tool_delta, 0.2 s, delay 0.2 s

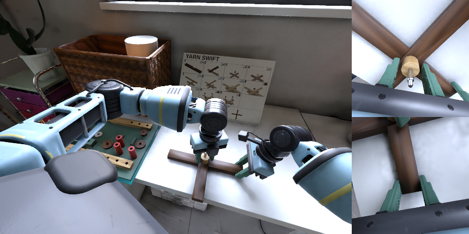R 228 493 273, -34 93 10, 27 0 96, 35. L 106 471 307, 1 100 0, 98 -1 21, 42. Base. Head 39 41. Camera 511, 0 66 75, 100 0 0

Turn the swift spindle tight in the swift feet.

R500500501500500500465 L501501500500500423500 B500500500
